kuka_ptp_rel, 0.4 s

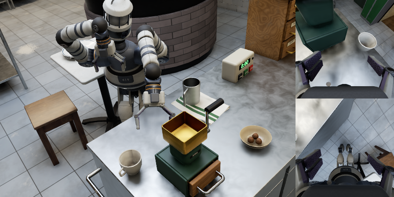R joints 162 5 85 70 -43 -106 69, 343 10 188, 0 0 -100, 0 -100 0, 120. L joints 165 -9 -17 71 34 -30 -9, 665 246 107, 71 3 -70, 19 -97 15, 120. Torso joints 378. Camera 1461 402 861, -79 -16 -60, -11 99 -12

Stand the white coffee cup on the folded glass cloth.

L: PTP_REL {A1 -7.72, A2 2.59, A3 9.09, A4 -8.75, A5 -1.74, A6 10.76, A7 -11.03}
